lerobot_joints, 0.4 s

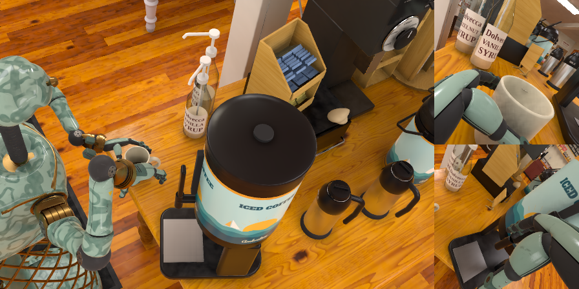R joints 170 56 79 89 -66 -115 36, 274 -263 1262, 0 0 -100, 100 0 0, 81, tips 13 -10 103, 18 89 104, 3 90 105. L joints 60 47 79 129 -31 50 -5, 386 -12 942, 25 -93 -26, -97 -26 0, 81, tips 13 17 100, 17 -95 101, 3 -93 104. Torso joints 681. Camera -2 -795 2337, 39 42 -82, 84 -52 13
{"right_j1.pos": 169.9, "right_j2.pos": 56.2, "right_j3.pos": 79.5, "right_j4.pos": 88.8, "right_j5.pos": -66.0, "right_j6.pos": -115.4, "right_j7.pos": 35.8, "right_grip.pos": 100, "right_thumb_x.pos": 12.6, "right_thumb_y.pos": -10.3, "right_thumb_z.pos": 103.3, "right_index_x.pos": 17.8, "right_index_y.pos": 89.0, "right_index_z.pos": 104.3, "right_middle_x.pos": 3.4, "right_middle_y.pos": 89.6, "right_middle_z.pos": 105.3, "left_j1.pos": 60.1, "left_j2.pos": 47.1, "left_j3.pos": 79.3, "left_j4.pos": 129.3, "left_j5.pos": -31.0, "left_j6.pos": 49.7, "left_j7.pos": -4.7, "left_grip.pos": 100, "left_thumb_x.pos": 12.8, "left_thumb_y.pos": 16.9, "left_thumb_z.pos": 99.9, "left_index_x.pos": 17.5, "left_index_y.pos": -94.9, "left_index_z.pos": 101.1, "left_middle_x.pos": 3.5, "left_middle_y.pos": -92.9, "left_middle_z.pos": 103.7, "t1.pos": 681.0}

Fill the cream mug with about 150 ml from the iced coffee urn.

{"right_j1.pos": 169.9, "right_j2.pos": 56.1, "right_j3.pos": 79.5, "right_j4.pos": 88.8, "right_j5.pos": -65.9, "right_j6.pos": -115.4, "right_j7.pos": 35.9, "right_grip.pos": 100, "right_thumb_x.pos": 12.6, "right_thumb_y.pos": -10.3, "right_thumb_z.pos": 103.3, "right_index_x.pos": 17.8, "right_index_y.pos": 89.0, "right_index_z.pos": 104.3, "right_middle_x.pos": 3.4, "right_middle_y.pos": 89.6, "right_middle_z.pos": 105.3, "left_j1.pos": 60.0, "left_j2.pos": 44.7, "left_j3.pos": 79.2, "left_j4.pos": 127.8, "left_j5.pos": -30.6, "left_j6.pos": 50.6, "left_j7.pos": -5.0, "left_grip.pos": 100, "left_thumb_x.pos": 12.8, "left_thumb_y.pos": 10.2, "left_thumb_z.pos": 102.7, "left_index_x.pos": 17.5, "left_index_y.pos": -87.3, "left_index_z.pos": 105.0, "left_middle_x.pos": 3.5, "left_middle_y.pos": -84.8, "left_middle_z.pos": 105.2, "t1.pos": 681.0}
